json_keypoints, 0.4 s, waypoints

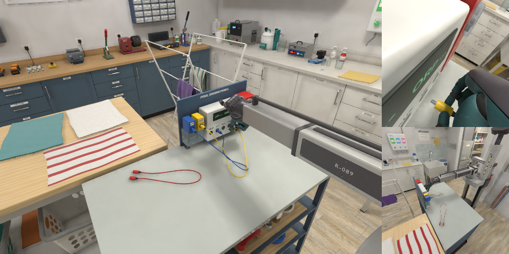R 834 -123 63, 23 19 -95, 8 -98 -17, 0, tips 18 36 104, 19 59 104, 7 32 69, -8 29 63, -17 31 56. Base. Camera 87 557 708, 74 -41 -53, -51 -86 -4
{"arm": {"points": [806.1, -145.6, 177.7, 833.3, -113.4, 64.9, 834.9, -133.0, 61.5], "thumb": [17.9, 35.7, 103.7], "index": [18.7, 59.3, 104.4], "middle": [6.9, 32.4, 69.4], "ring": [-7.7, 28.6, 63.0], "little": [-17.0, 30.8, 55.6]}, "base": [0.0, 0.0, 0.000]}

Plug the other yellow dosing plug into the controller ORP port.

{"arm": {"points": [822.3, -144.8, 177.5, 849.8, -112.4, 64.8, 851.5, -132.5, 61.3], "thumb": [18.3, 43.9, 98.8], "index": [20.7, 47.7, 96.4], "middle": [6.9, 32.8, 69.0], "ring": [-8.5, 28.8, 61.6], "little": [-16.1, 30.9, 56.0]}, "base": [0.1, -0.1, 0.000]}
